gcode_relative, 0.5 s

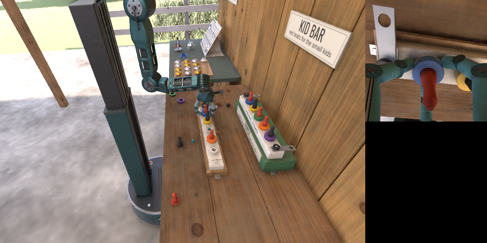R 356 -24 67, 1 0 -100, -43 -90 0, 48, tips 0 -30 151, 31 18 152, -28 16 152. Base. Camera 155 -908 747, 5 77 -64, 99 -11 -5

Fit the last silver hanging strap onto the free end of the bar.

G91 G1 X0.7 Y1.6 Z61.4 A-2.7 B-12.5 C8.2 S62.6
M100 (thumb) 0.0 -7.8 1.1
M100 (index) 3.0 1.5 1.2
M100 (middle) -6.2 3.1 0.0
